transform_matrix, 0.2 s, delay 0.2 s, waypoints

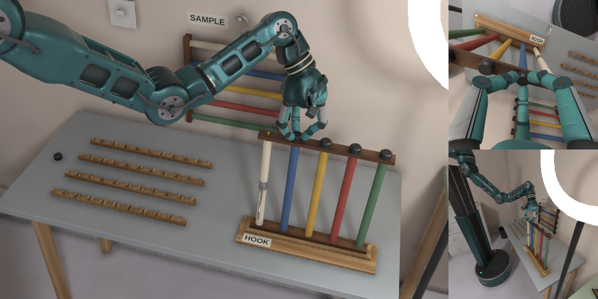R 617 -140 1072, 0 1 -100, -44 90 1, 18, tips 0 -18 152, 15 8 152, -15 9 152. Base. Camera -49 -744 1759, 47 61 -64, 80 -59 2
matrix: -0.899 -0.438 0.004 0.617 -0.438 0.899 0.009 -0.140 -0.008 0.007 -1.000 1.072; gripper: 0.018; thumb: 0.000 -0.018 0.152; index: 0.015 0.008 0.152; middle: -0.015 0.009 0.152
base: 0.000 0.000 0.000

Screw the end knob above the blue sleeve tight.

matrix: -0.919 0.394 -0.002 0.618 0.394 0.919 0.004 -0.140 0.004 0.003 -1.000 1.070; gripper: 0.004; thumb: 0.000 -0.013 0.150; index: 0.007 0.004 0.149; middle: -0.009 0.005 0.149
